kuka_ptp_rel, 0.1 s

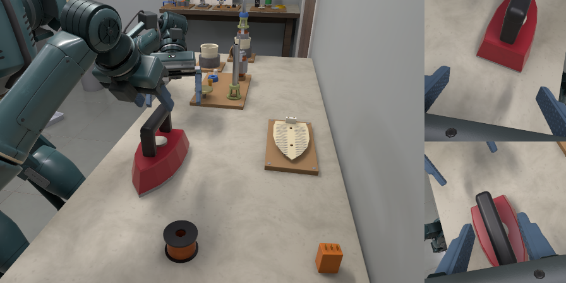R joints 56 29 -40 112 -102 91 -15, 444 -37 147, 13 60 -79, 98 -18 3, 55. L joints 35 45 -30 117 -96 77 -33, 433 118 83, 17 -69 -71, -98 -18 -5, 110. Torso joints 266. Base. Camera 663 -575 401, -16 84 -51, 98 19 0

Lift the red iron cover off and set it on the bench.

R: PTP_REL {A1 0.76, A2 -1.22, A3 -0.89, A4 -1.92, A5 0.91, A6 0.71, A7 -2.22}
L: PTP_REL {A1 1.25, A2 -2.00, A3 -1.57, A4 -2.58, A5 0.75, A6 1.08, A7 -2.52}
